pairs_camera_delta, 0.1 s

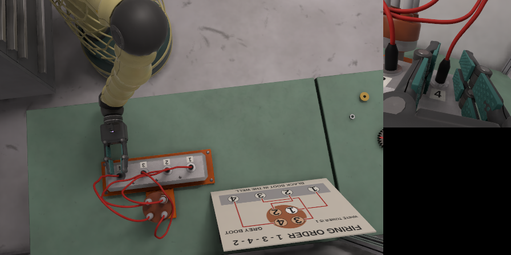R -244 133 1053, 13 98 -17, -99 12 -3, 32. Camera 1175, 0 -18 -98

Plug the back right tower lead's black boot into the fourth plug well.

position x=-4 y=-36 z=-17 grip=+40
